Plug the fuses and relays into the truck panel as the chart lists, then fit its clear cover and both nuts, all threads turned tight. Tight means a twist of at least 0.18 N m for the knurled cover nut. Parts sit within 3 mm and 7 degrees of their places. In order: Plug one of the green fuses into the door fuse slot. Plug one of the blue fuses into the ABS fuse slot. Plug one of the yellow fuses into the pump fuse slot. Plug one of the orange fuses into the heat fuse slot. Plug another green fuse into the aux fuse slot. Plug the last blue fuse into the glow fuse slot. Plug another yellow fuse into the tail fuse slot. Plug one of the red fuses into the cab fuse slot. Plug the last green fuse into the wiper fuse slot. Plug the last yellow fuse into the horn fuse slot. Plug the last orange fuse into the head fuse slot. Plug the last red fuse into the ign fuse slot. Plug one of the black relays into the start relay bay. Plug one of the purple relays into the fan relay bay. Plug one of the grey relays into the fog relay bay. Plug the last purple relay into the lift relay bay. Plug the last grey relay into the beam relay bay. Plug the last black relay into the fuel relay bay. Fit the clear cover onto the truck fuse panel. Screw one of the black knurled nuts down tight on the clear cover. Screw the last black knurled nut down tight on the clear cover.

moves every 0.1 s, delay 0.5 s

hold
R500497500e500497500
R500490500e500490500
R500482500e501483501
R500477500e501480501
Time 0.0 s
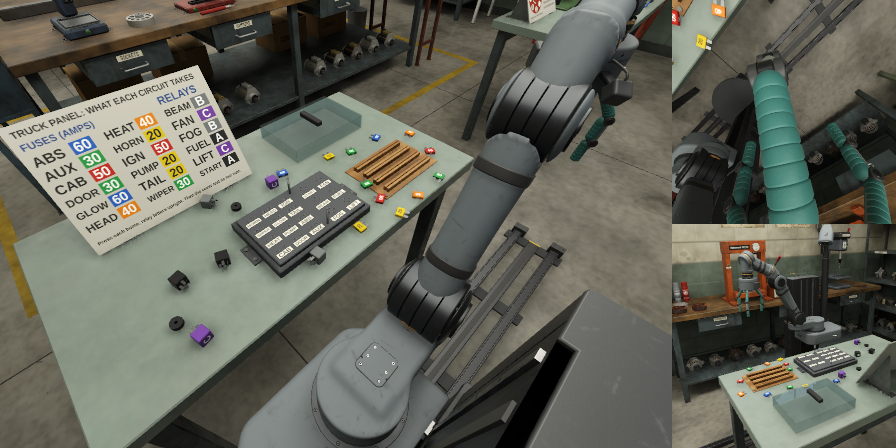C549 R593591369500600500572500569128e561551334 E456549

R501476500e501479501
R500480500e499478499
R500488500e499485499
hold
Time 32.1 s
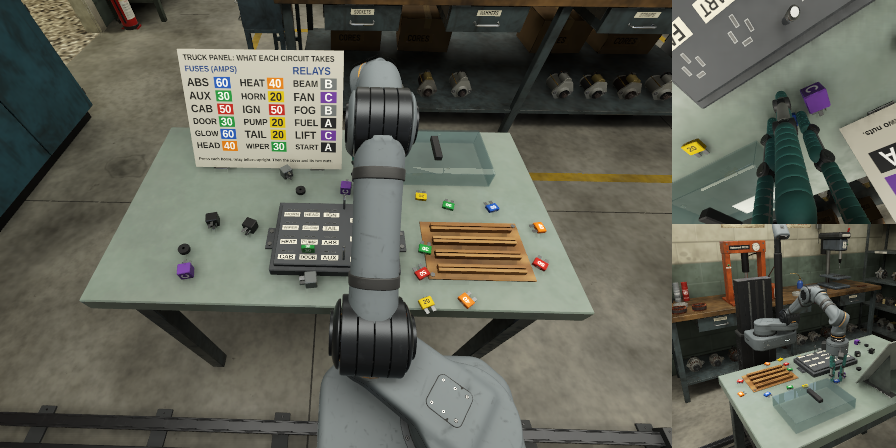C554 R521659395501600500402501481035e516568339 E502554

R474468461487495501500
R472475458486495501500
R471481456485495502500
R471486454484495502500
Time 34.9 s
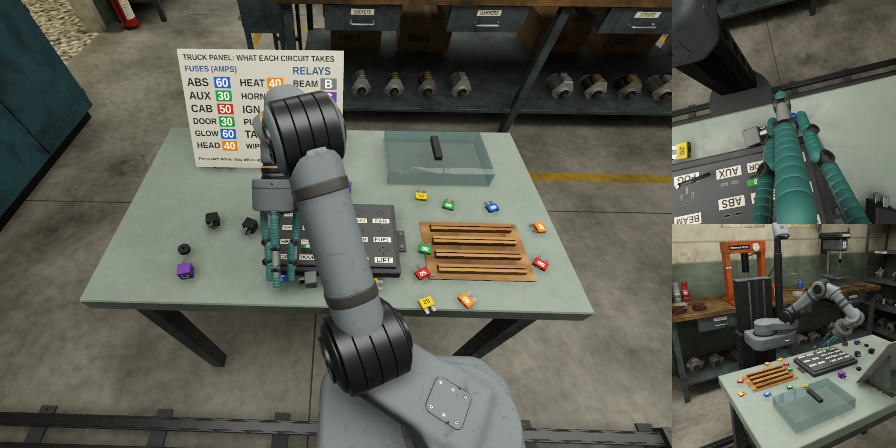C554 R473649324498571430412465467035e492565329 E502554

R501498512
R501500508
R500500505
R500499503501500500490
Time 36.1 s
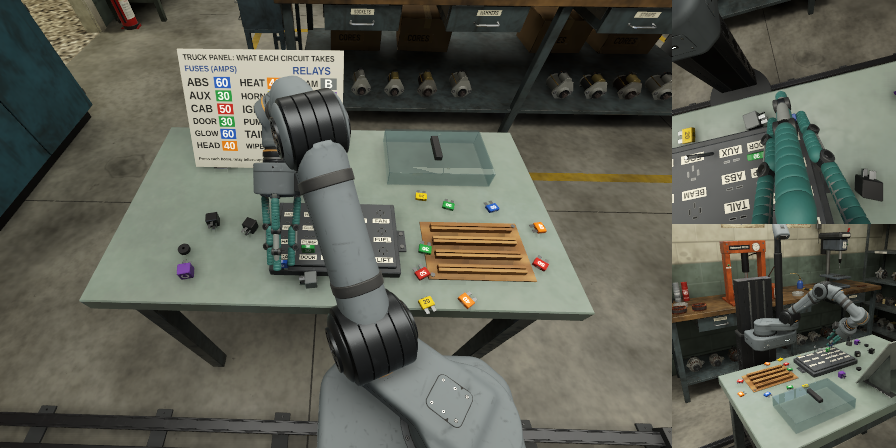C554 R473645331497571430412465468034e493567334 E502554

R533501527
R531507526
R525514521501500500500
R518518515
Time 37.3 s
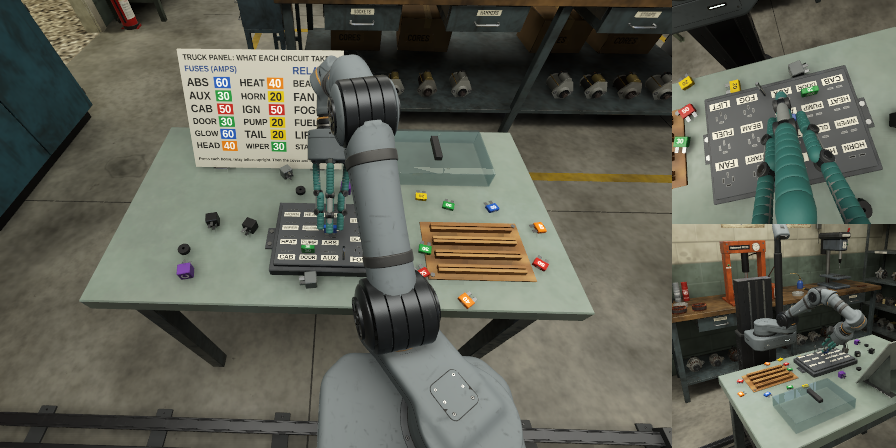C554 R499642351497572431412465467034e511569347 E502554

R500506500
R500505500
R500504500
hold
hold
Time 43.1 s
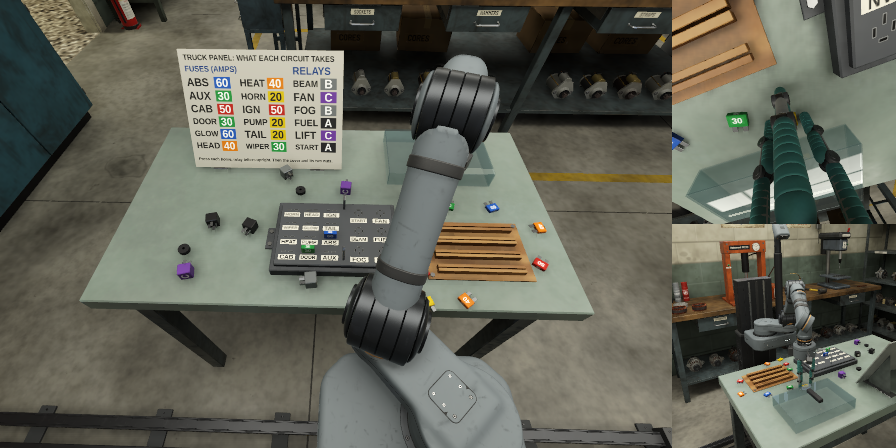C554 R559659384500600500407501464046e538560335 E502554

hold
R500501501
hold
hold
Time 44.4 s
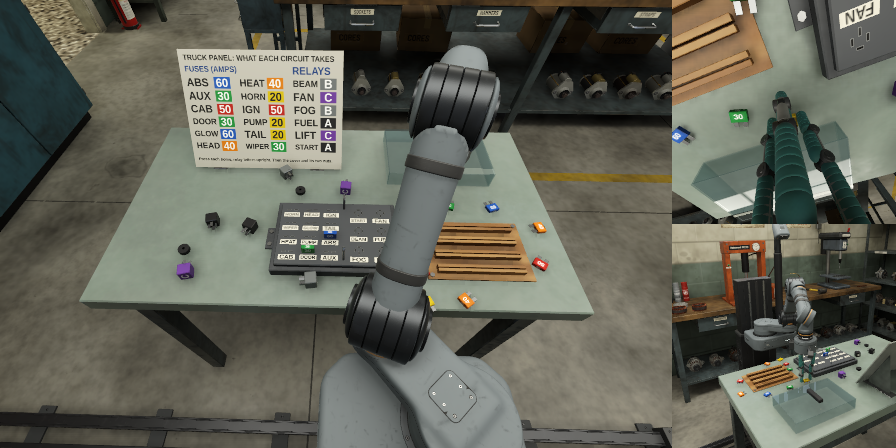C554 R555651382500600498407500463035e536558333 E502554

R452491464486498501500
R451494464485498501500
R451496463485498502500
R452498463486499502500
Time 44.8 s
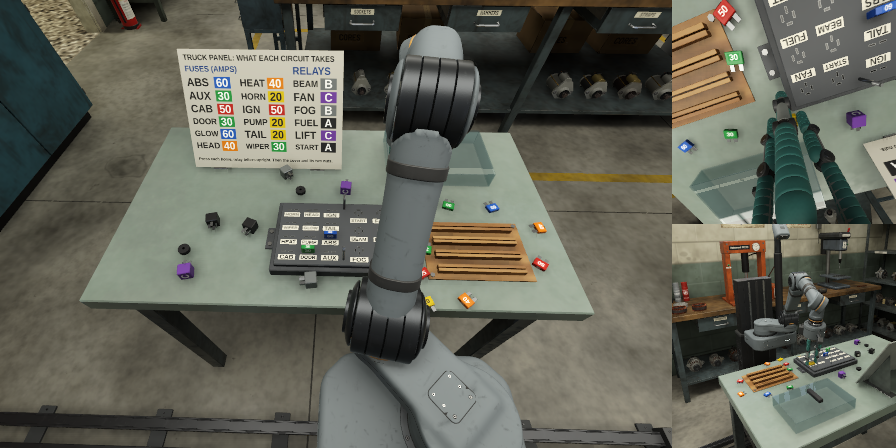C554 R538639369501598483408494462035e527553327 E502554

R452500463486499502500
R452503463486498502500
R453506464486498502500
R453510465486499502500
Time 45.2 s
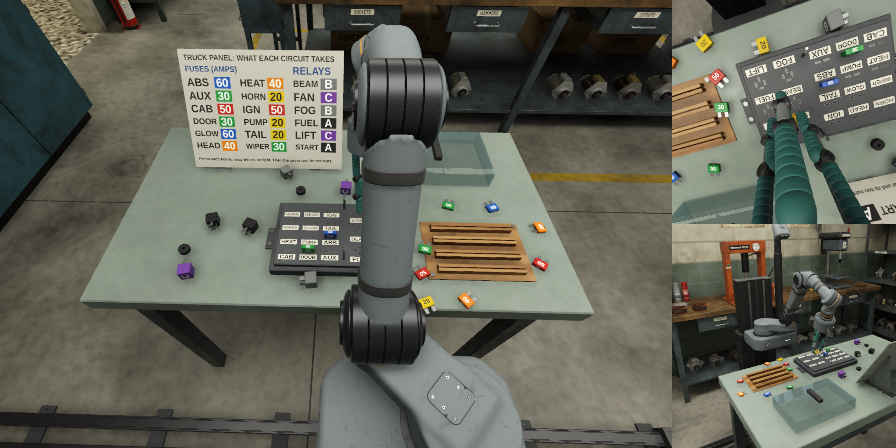C554 R518636354500593464409485461035e518552324 E502554

R454514466487499502500
R461520471489499502500
R471524477492499501500
R483522487496500501500
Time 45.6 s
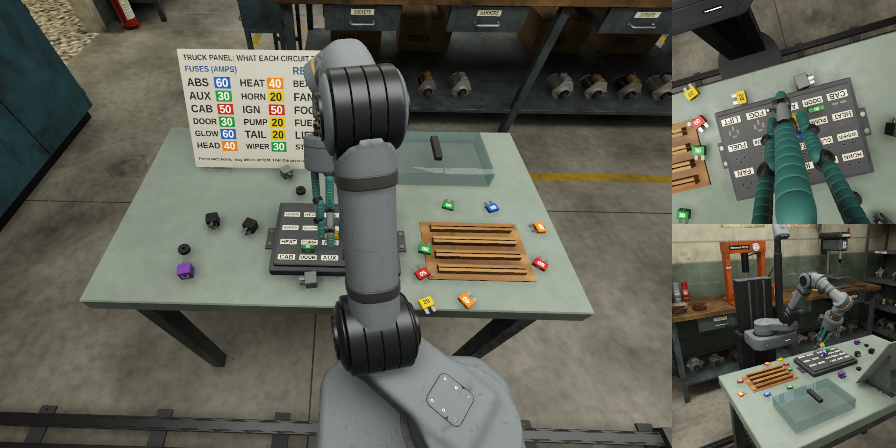C554 R497636339499584446411475462035e508553324 E502554

R493517495
R499509500500501501500e498506500
hold
hold
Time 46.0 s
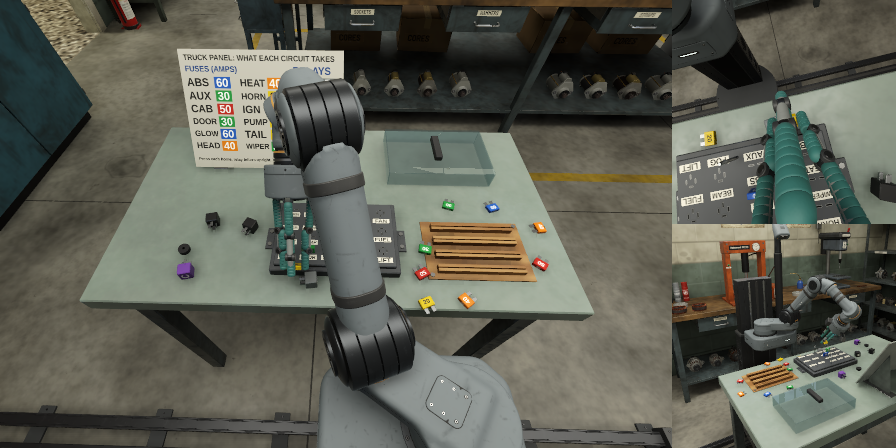C554 R479643325499573432412467466035e497559327 E502554

R501500500
R501501501
R500501503500501501500
R499501506500503502500
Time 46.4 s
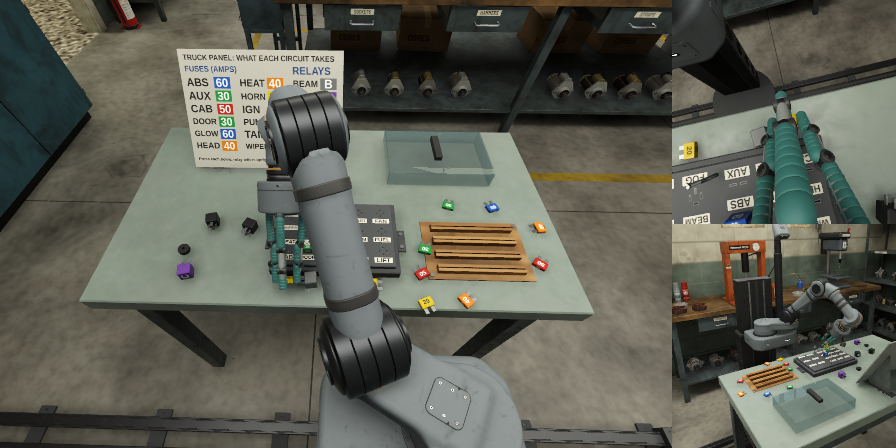C554 R476649323499571429412465467035e493564329 E502554

R499499510500503502500
R500497512
R500496513
R500496514
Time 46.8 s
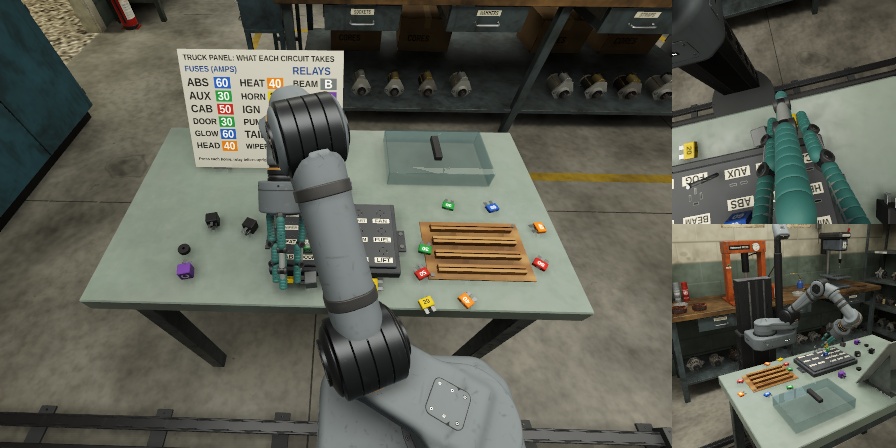C554 R476650323498571430412465467035e493564328 E502554

R500498512
R501499508
hold
R500499502501500500490
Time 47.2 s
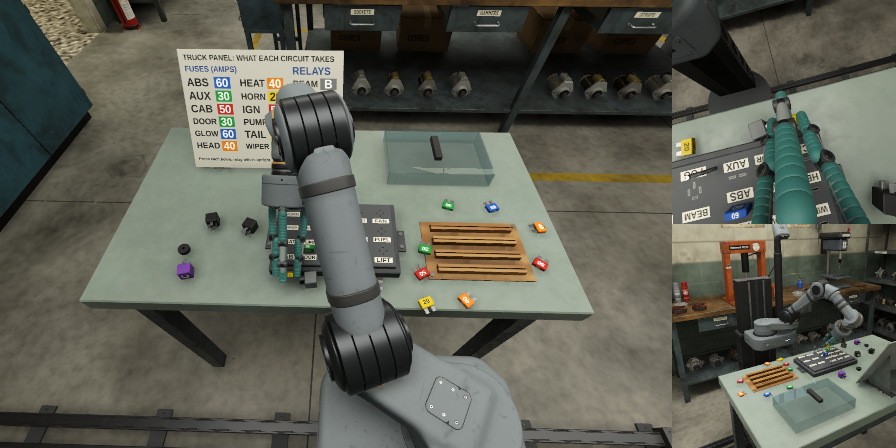C554 R476649327495571429412463470035e494565331 E502554

R500495501
R500489501
R502480502
R505473506
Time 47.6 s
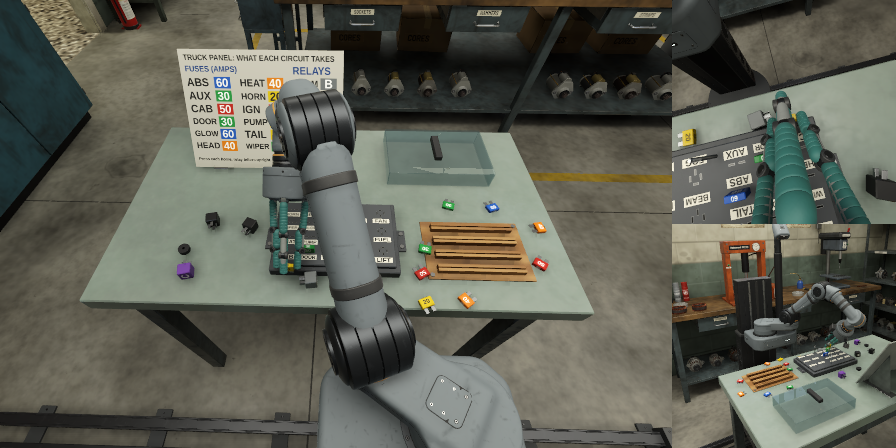C554 R476648331495570429412463470035e495567334 E502554

R511475517
R516482528500501500500
R518492535
R518501536500500501500
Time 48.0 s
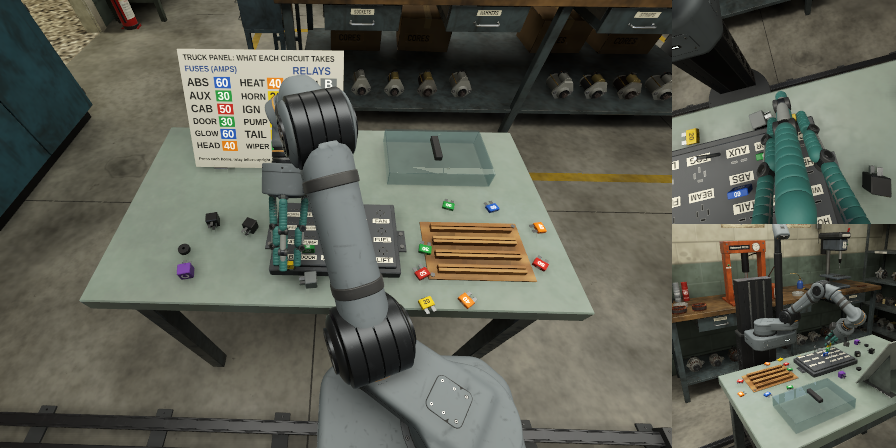C554 R476645331495571430412463469034e495566333 E502554

R515512530
R510519521
R505518510
R501512503
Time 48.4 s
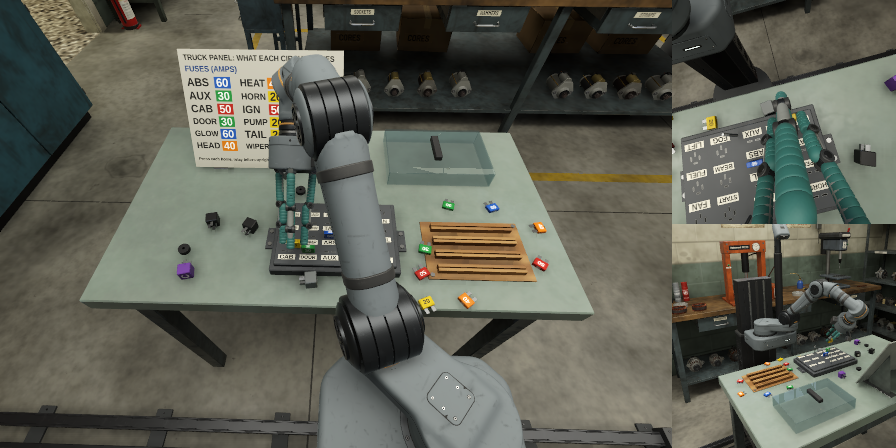C554 R481635340494572431412464470034e500563336 E502554

R500506500
R500502500501500499500
hold
hold
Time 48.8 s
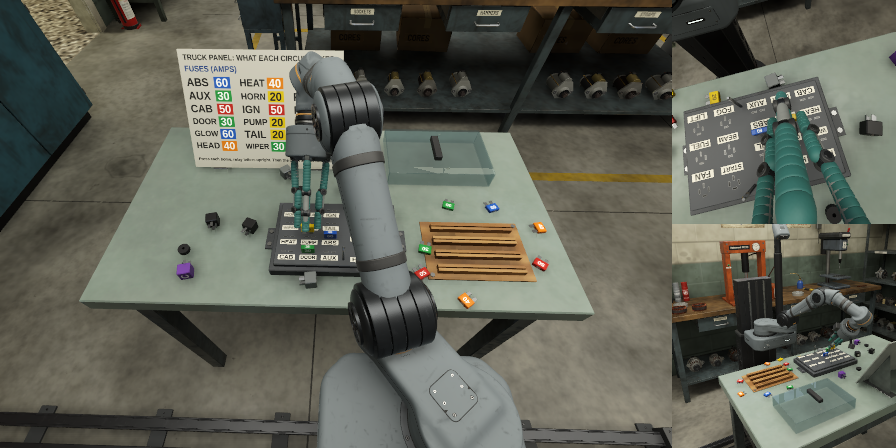C554 R487640351494572430412463469034e505571347 E502554

R500501500500499498500
R500503501499499497500
R500506501
R500507500
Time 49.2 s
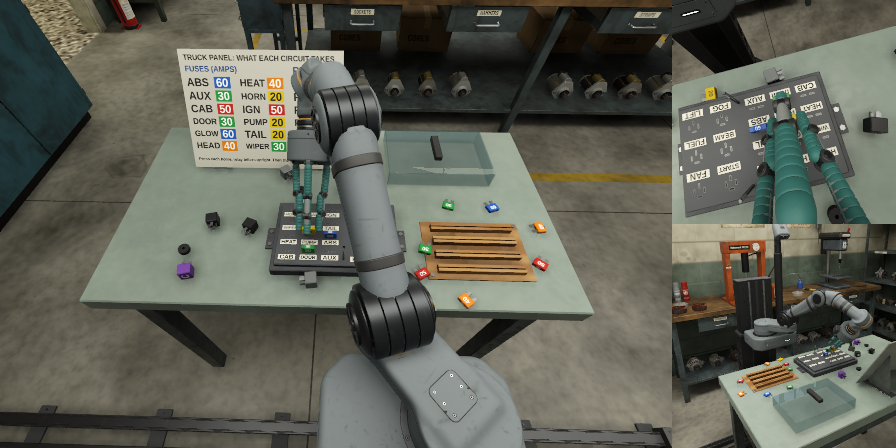C554 R487643351494572431412464469034e505572348 E502554

R500504499500500500500
R500502500
hold
hold
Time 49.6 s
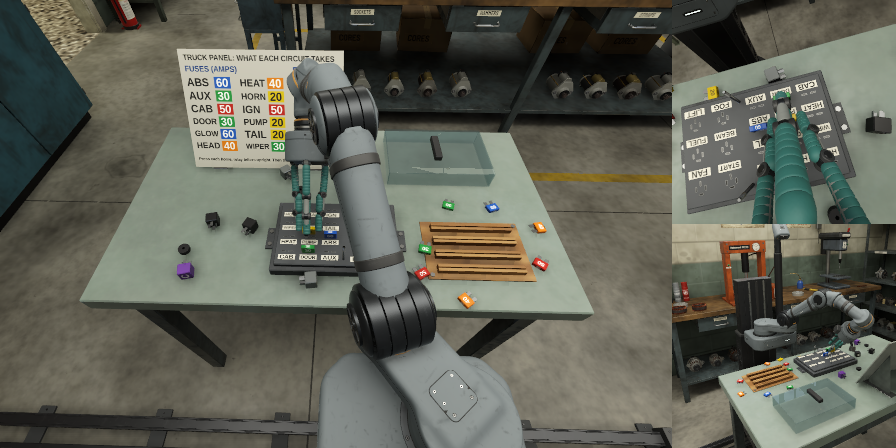C554 R487643352497572431411466469034e504573348 E502554

R500505500
R500509500
R500511500
R500512500501499500500
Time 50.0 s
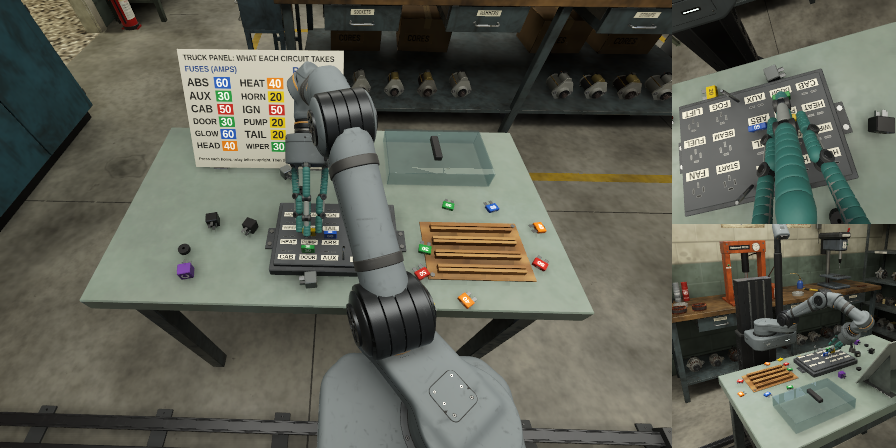C554 R487645352497572430411466469034e504574349 E502554

hold
hold
R500503500
R500499500
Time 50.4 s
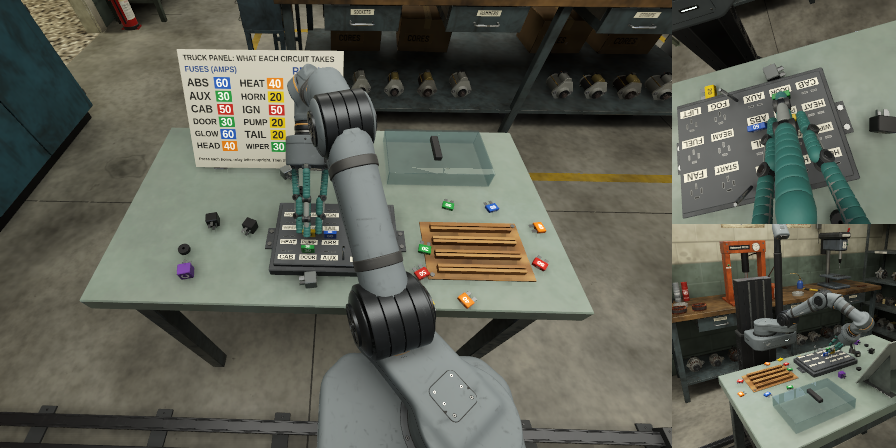C554 R487646352497572430411466469034e503575349 E502554

hold
hold
hold
hold
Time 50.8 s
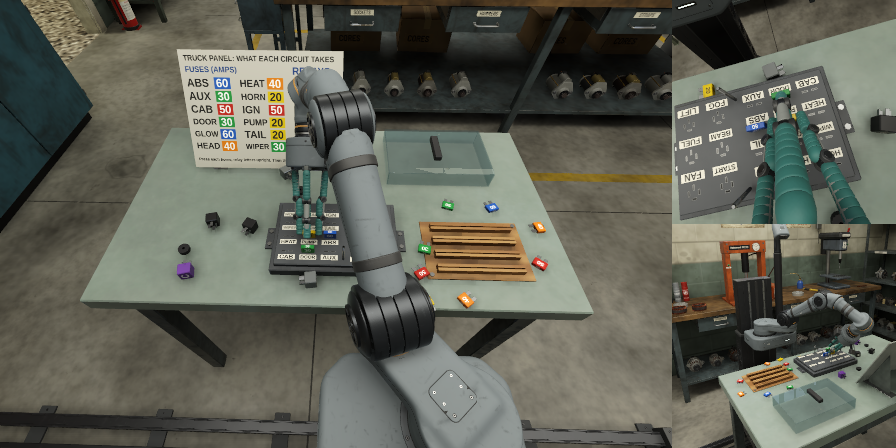C554 R487647352497572431411466469034e503576349 E502554

R500499500500500500510
R500499500500500500505
hold
hold
R500500500
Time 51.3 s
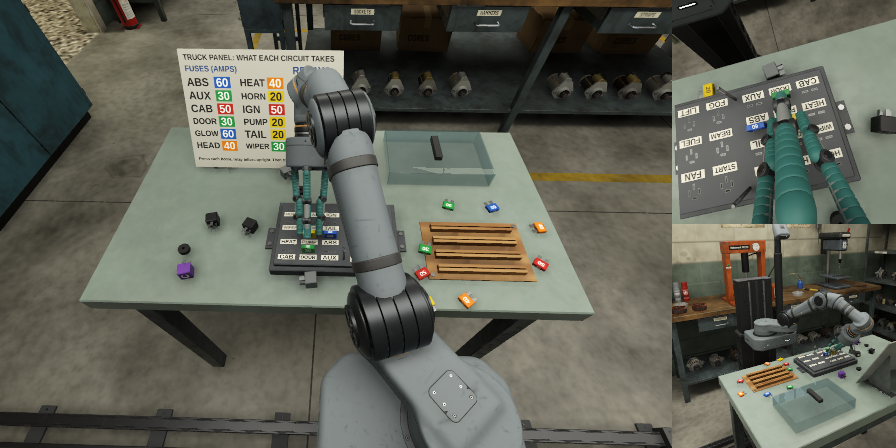C554 R487647351497572431411466468034e503575348 E502554

hold
hold
R500492500
R503484499501500499500
R515481494504503496500
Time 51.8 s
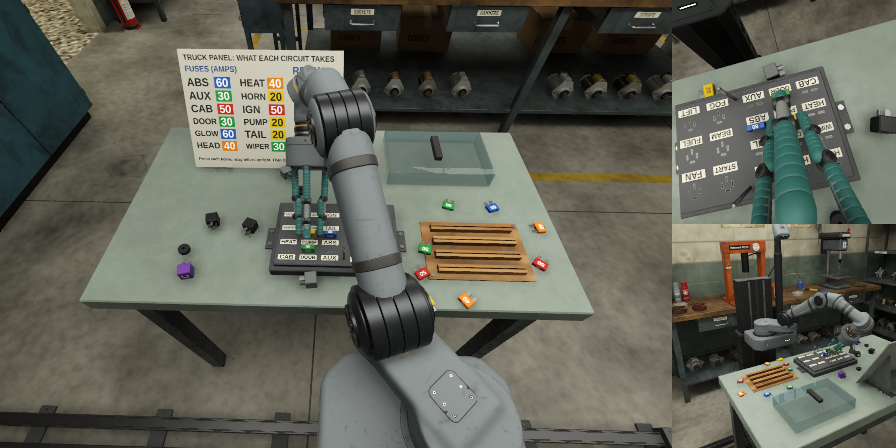C554 R487646351497572431411466468039e503575348 E502554

R529483487507507493507
R541488481510511491500
R548493478512513490500
R550496477513514489500
R551498477513514489500
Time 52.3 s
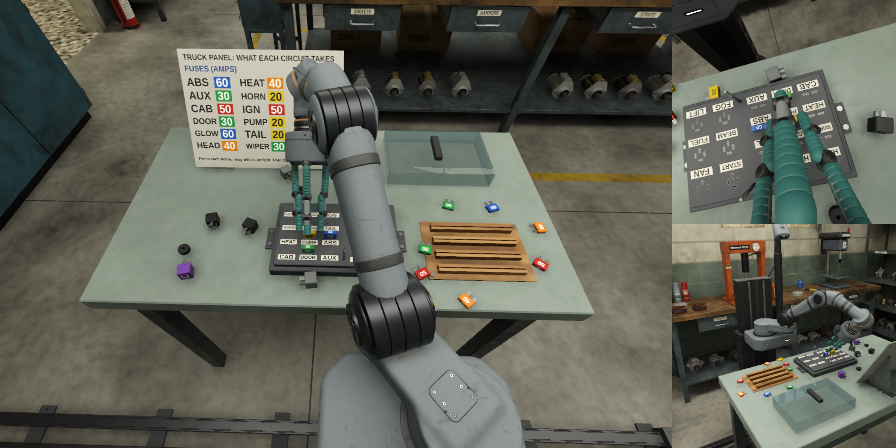C554 R488642351498573432411468468039e504573347 E502554

R551500476513514490500
R551502476513514491500
R551503477513515492500
R551504477513515492500
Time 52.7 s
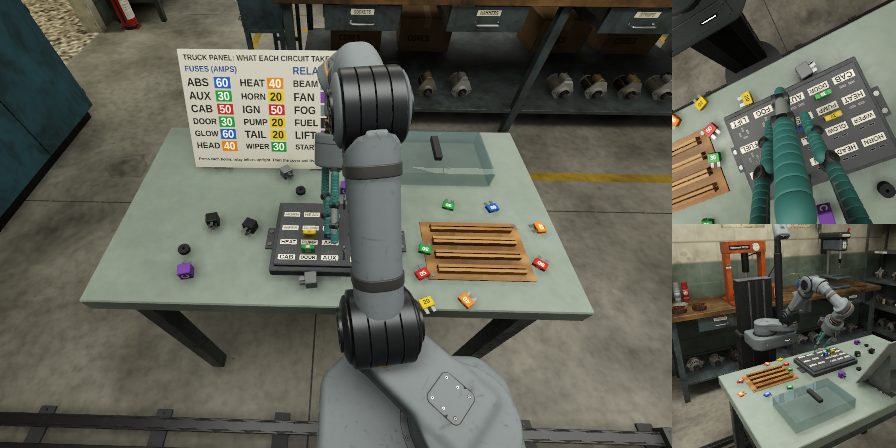C554 R506638343497584445403484481046e511557331 E502554

R551506477513516493500
R551508477513516494500
R551510477512516495500
R550513477512516496500
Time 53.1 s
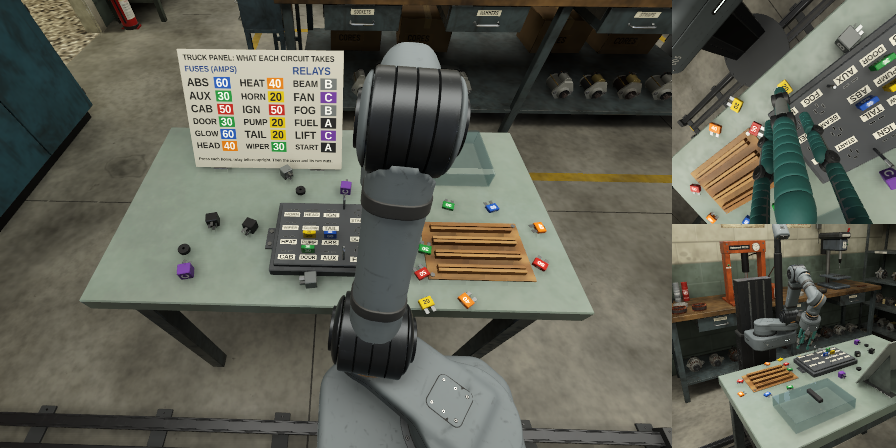C554 R527638332498593464400498501046e518546309 E502554

R544517479511514497500
R537519483509512498500
R524518489505508498500e513502503
R512515495502504498500
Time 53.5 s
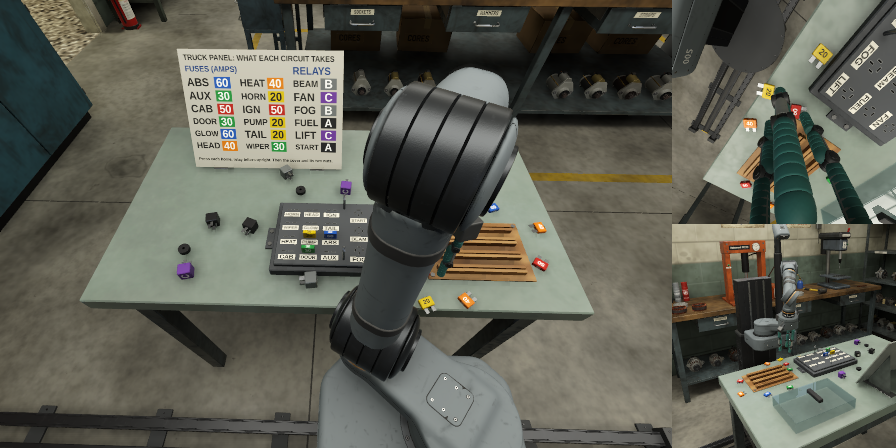C554 R549641322499599484403503526046e520542293 E502554

R503508497
hold
hold
R500500500
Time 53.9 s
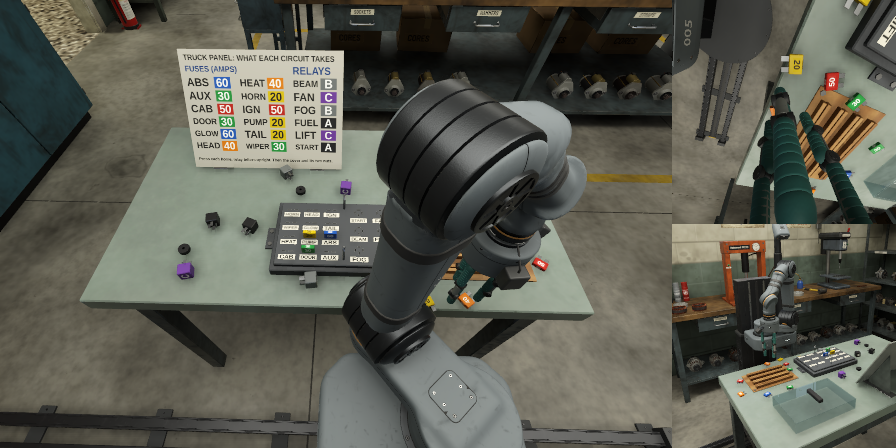C554 R566649314500600499411500545046e523541291 E502554

R500501500
R500505500
R499510499500499500500
R499515498
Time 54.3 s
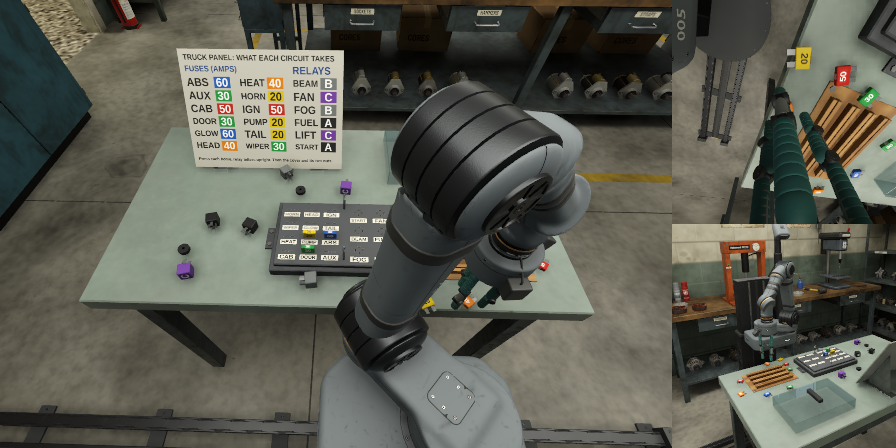C554 R568651313501600500411501546046e526542291 E502554

R500517499
R500514500
R500509500500500500500
hold
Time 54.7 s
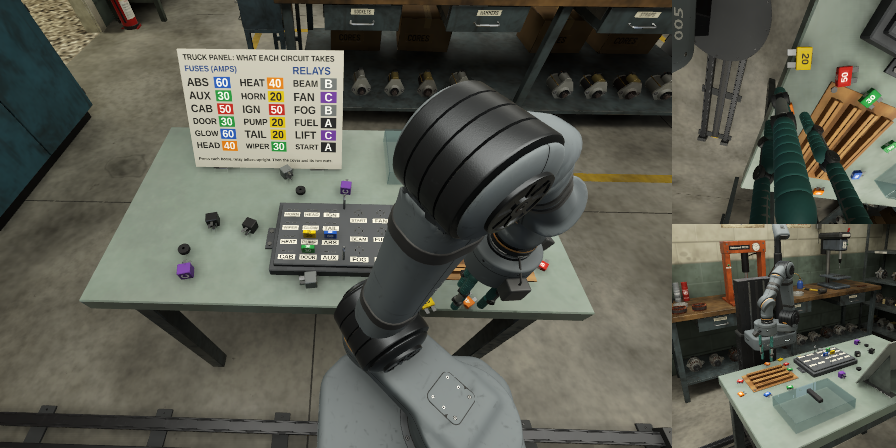C554 R568653313501600500411501546046e526542292 E502554

hold
R500501500500500500486
hold
hold
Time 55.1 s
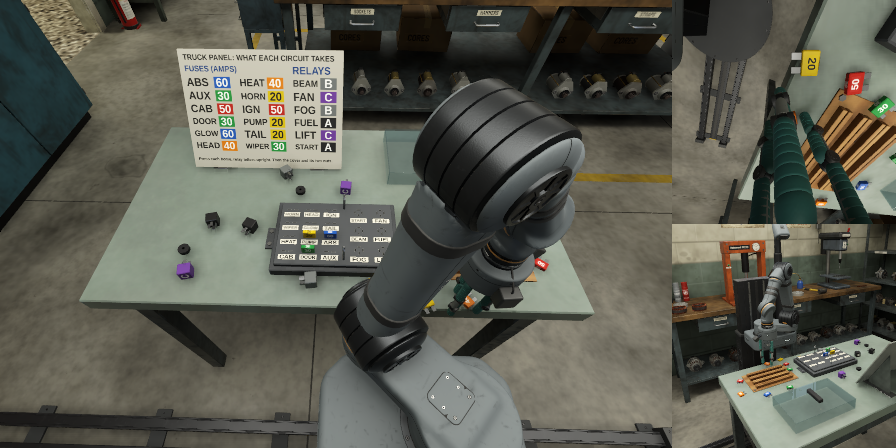C554 R568659313501600500411501545046e530543294 E502554

hold
hold
hold
hold
hold
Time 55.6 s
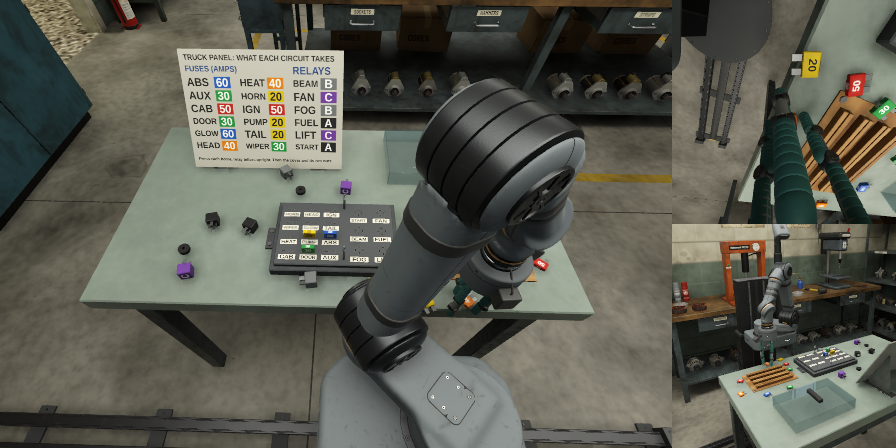C554 R567660313501600500411501545041e531543294 E502554

R500492501
R496484501499498500500
R481478502495494500500
R465476504491490501500
R453479505488486502500
R447484505487484503500
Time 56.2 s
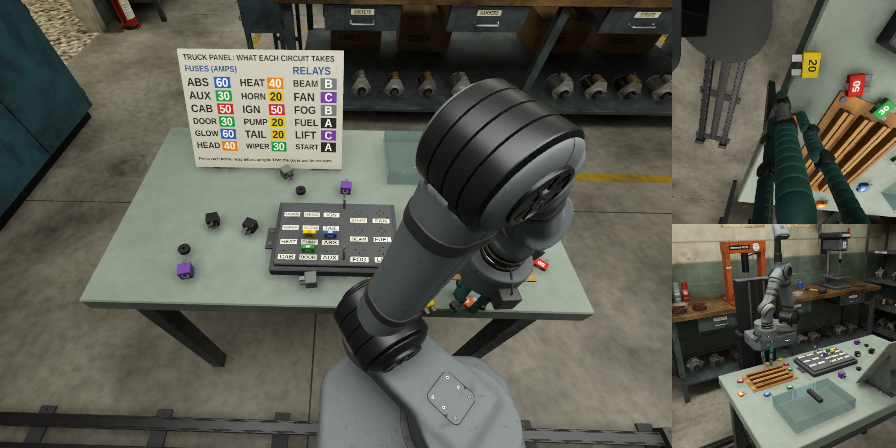C554 R567660313501600500411501545035e531543294 E502554

R445488506486484504500
R444490506486484505500
R443493506486484506500
R443495505487484507500
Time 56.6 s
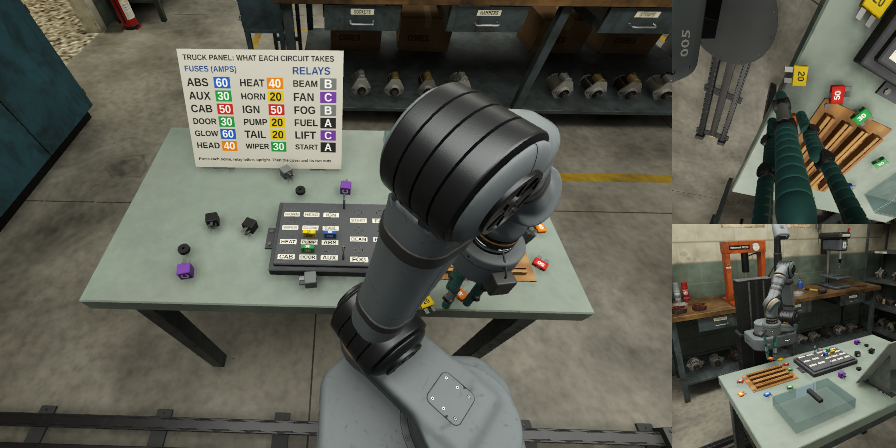C554 R560651314501600493407503538035e522541290 E502554

R443496505487485508500e485512529
R442497505486485509500e482514533
R442499505486485510500
R443501506486486511500
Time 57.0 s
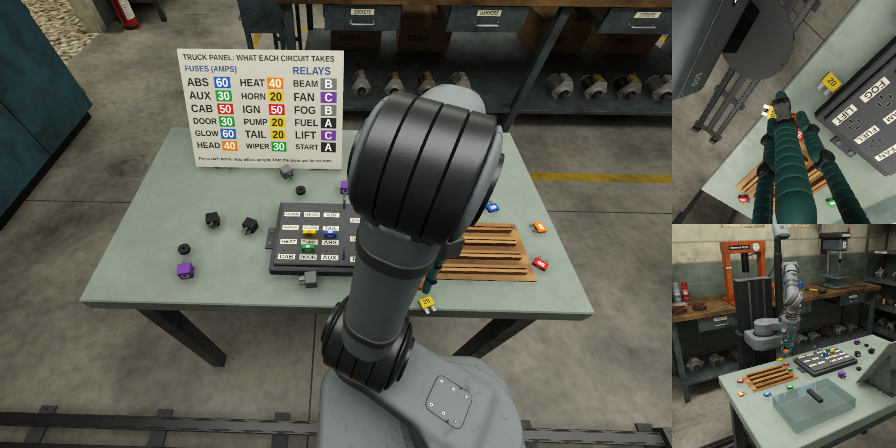C554 R537645317501596474401505514035e516542291 E502554

R443502506487487511500
R444504505487487512500
R449507504488489511500
R458509503490491510500
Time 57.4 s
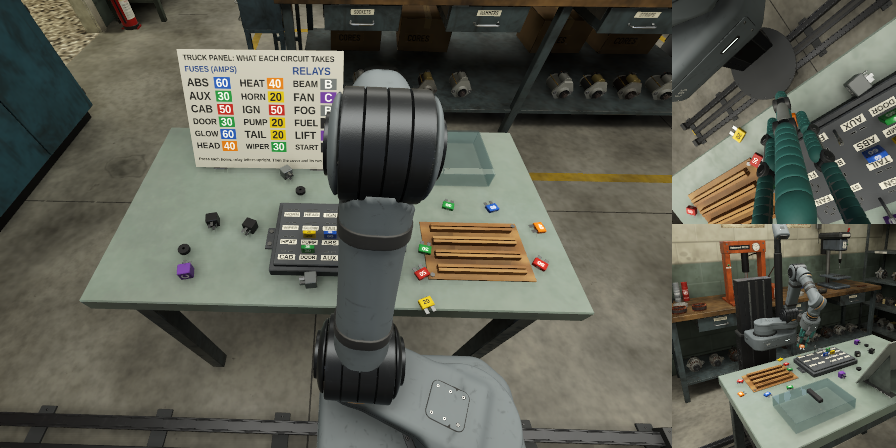C554 R513643319500589455401495490035e510546303 E502554

R472511502494495508500
R486512501497498504500
R495508500499500502500
hold
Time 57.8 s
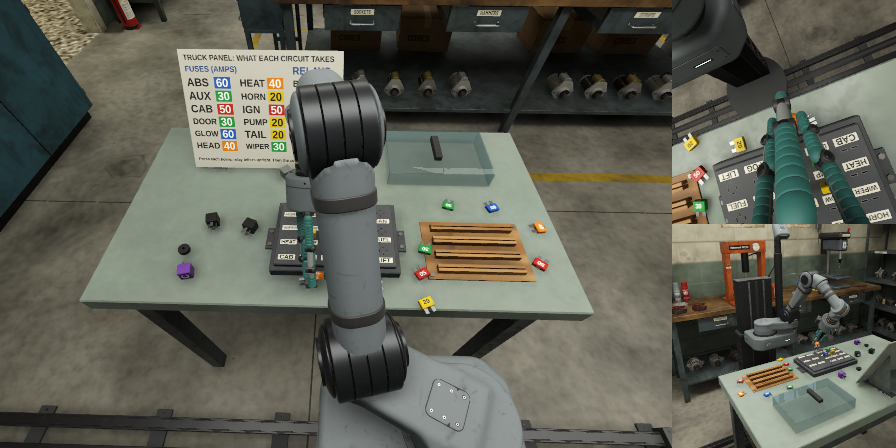C554 R489644322500578438407477472035e500555319 E502554

hold
hold
R499502503500501501500
R498503507500502501500
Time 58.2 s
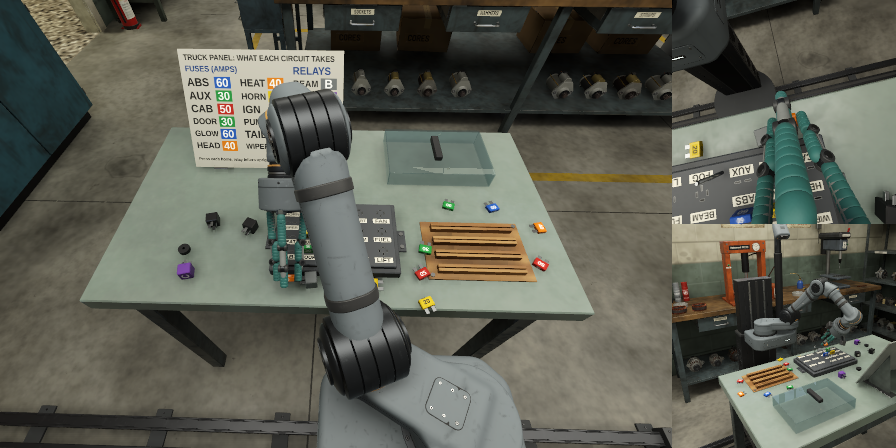C554 R476648323499571429412466467035e493564328 E502554

R499501510
R499499512500502500500
R500497513
R501497514
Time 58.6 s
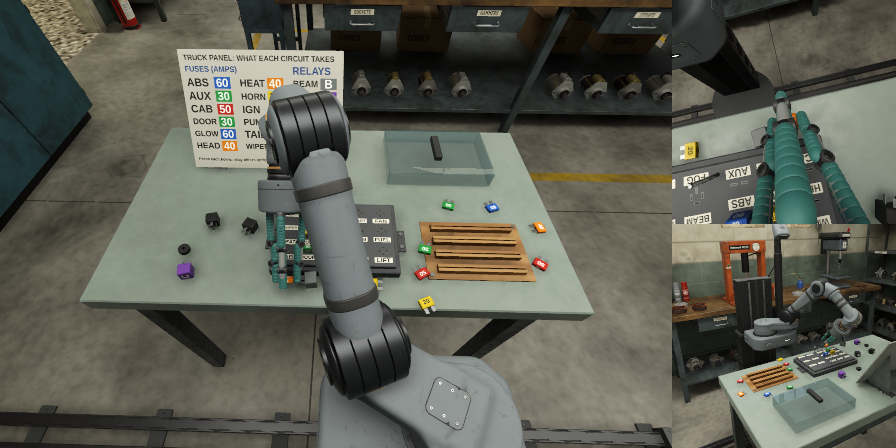C554 R476649323498571429412465467035e493564328 E502554

R501498512
R501500509
R500500505
R500499503501500500490
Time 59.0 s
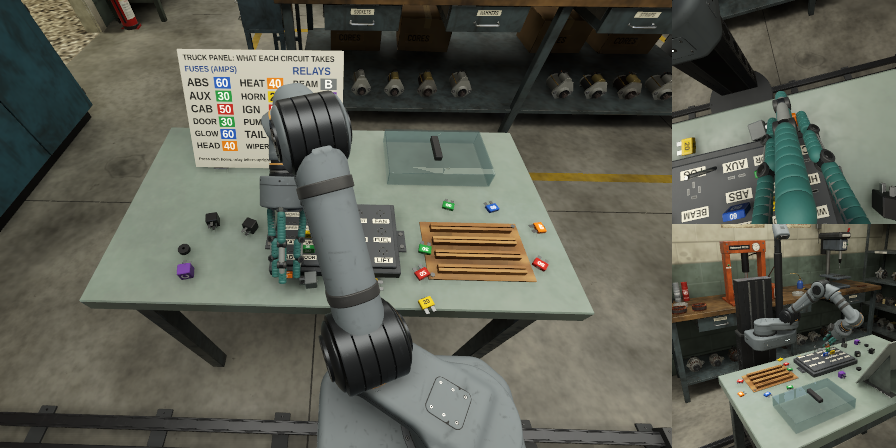C554 R475649326496570429412464469035e494566331 E502554

R500495501501500500490
R500489502501500501490
R500482508
R500478516501500500500
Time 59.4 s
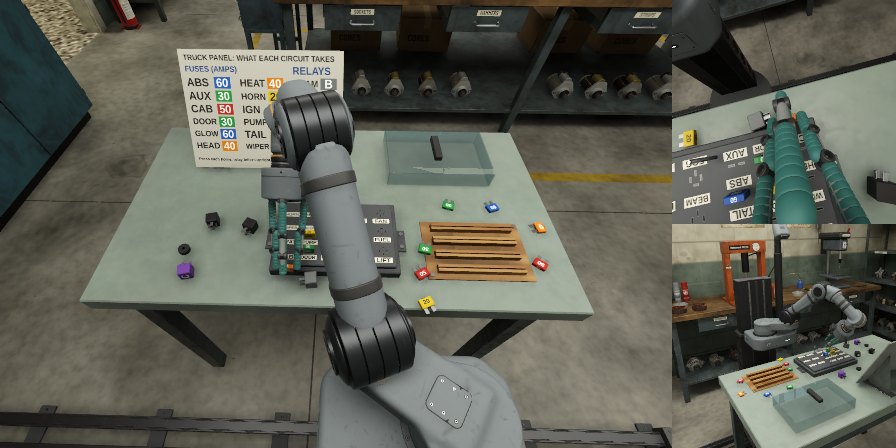C554 R476648330496570429412464470035e494567334 E502554

R499483529
R498491539500500500500
R498501539500500500500
R499507532
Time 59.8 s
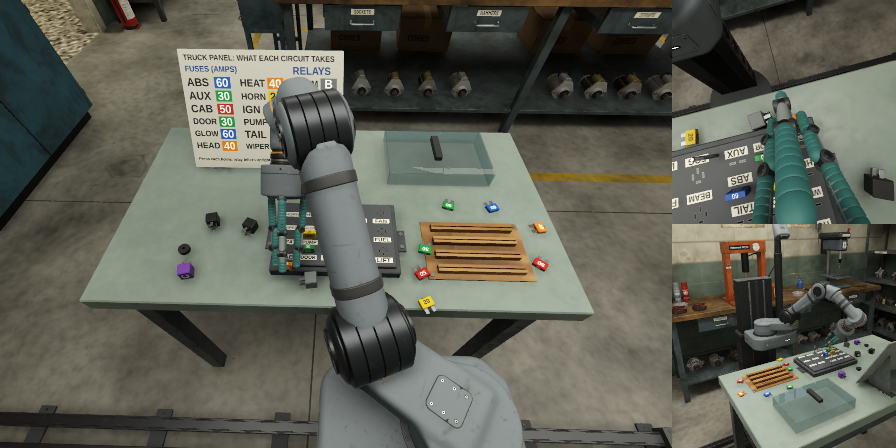C554 R476646331495571429412464470034e495566334 E502554

R499510519
R499511508501501501500
R499507502
hold
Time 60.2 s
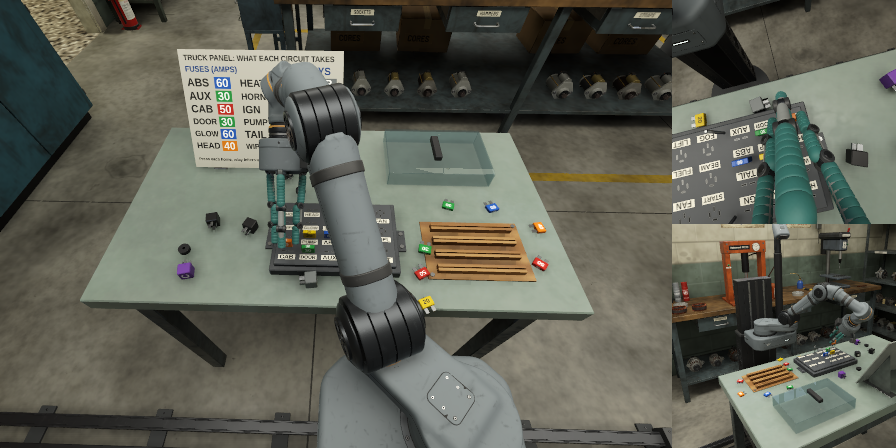C554 R475638343496572431412465468034e497569341 E502554

hold
hold
R501502500497499498500
R502503501495498497500
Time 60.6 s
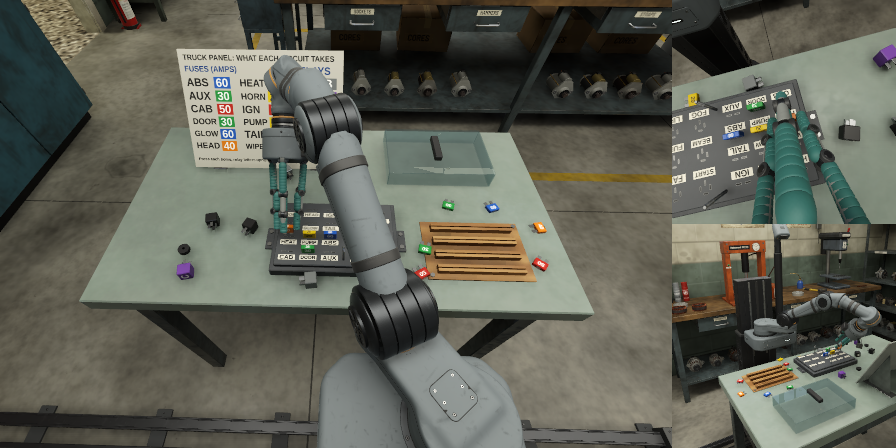C554 R475642351496572431412464469034e498577349 E502554

hold
R500501500
R499502499500500500500
R500504500
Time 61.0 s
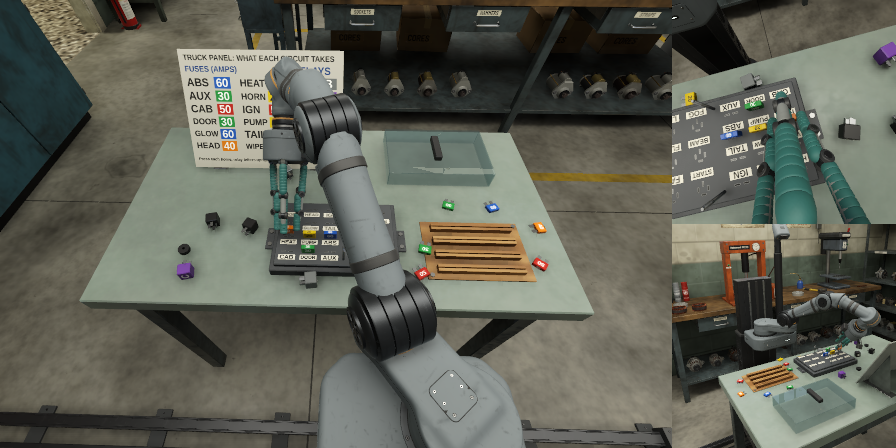C554 R475643352495572431412465469034e498577348 E502554

R500505501
R500504500
hold
R500503500
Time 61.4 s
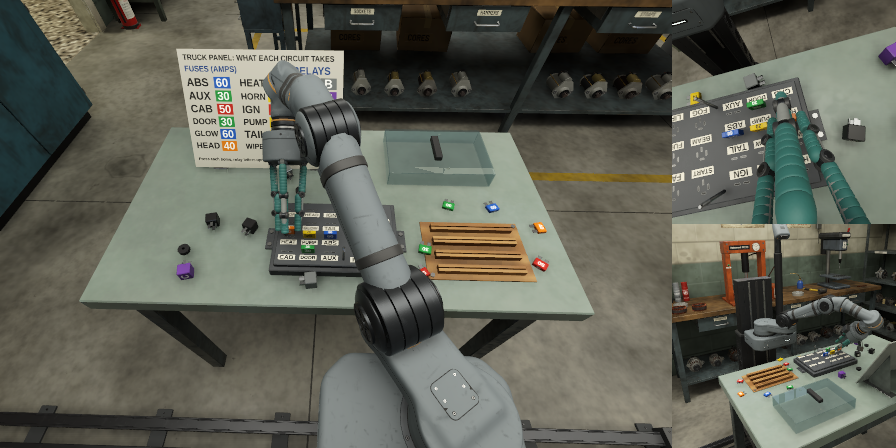C554 R475643352498569428411465469034e498581352 E502554

hold
hold
R500505500
R500509500
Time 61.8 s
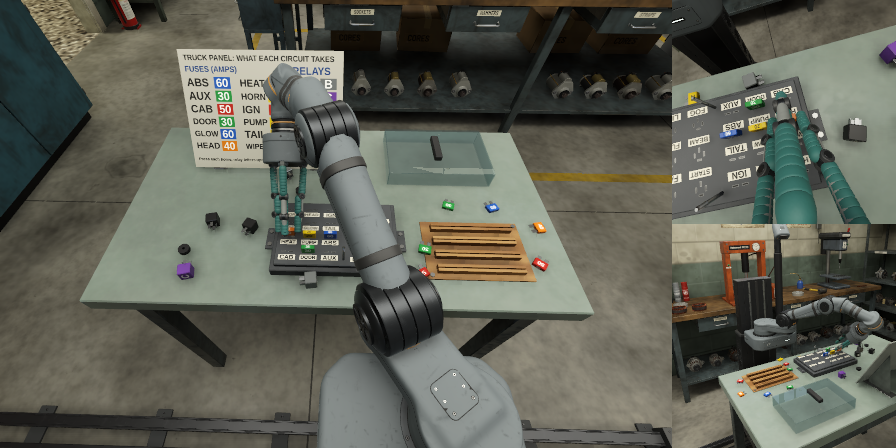C554 R475645352498569428411465469034e498582352 E502554

R500510500
R501512500
hold
R501507500501499499500
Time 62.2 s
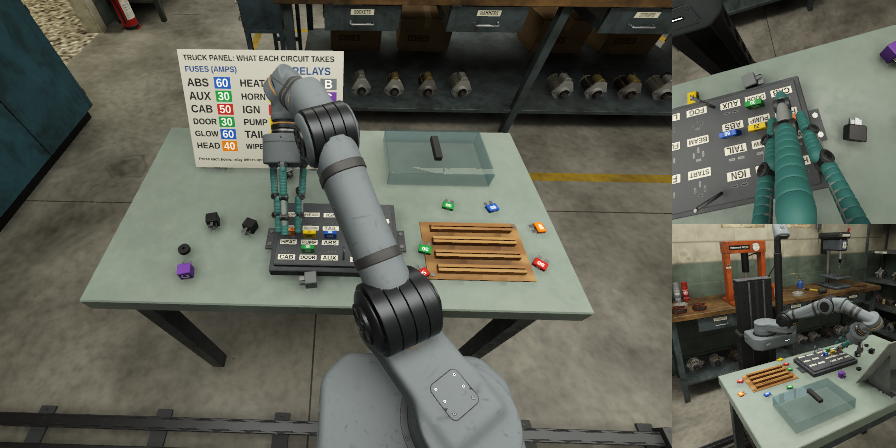C554 R475645352498569428411466469034e498582352 E502554

R501503500
R501500500
R501499500
hold
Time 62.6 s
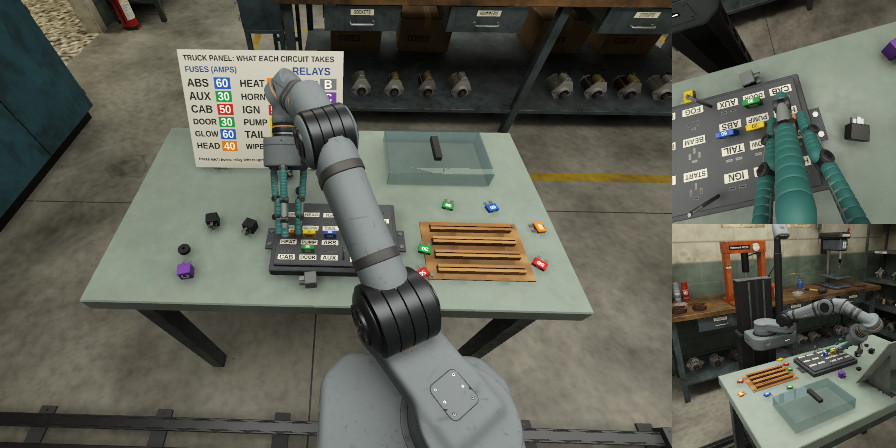C554 R475647352498569428411465470034e497584352 E502554

hold
R501499500500499500510
R501499500500500500505
hold
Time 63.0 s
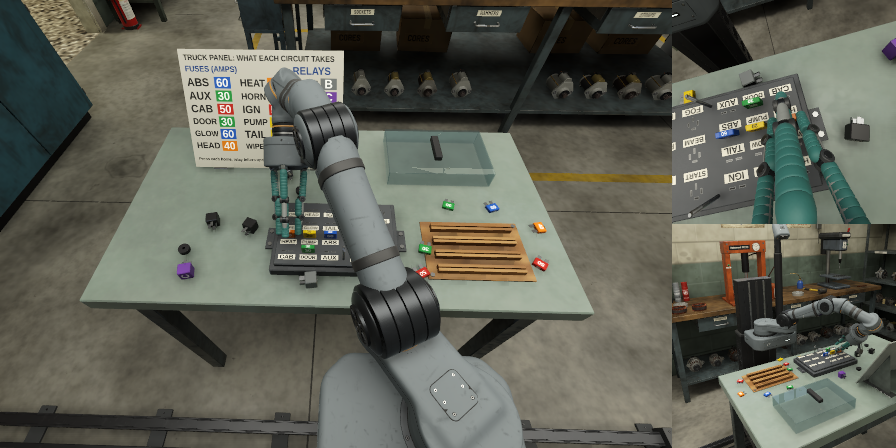C554 R475647352498570428411466469034e498583352 E502554

hold
hold
hold
R500491500
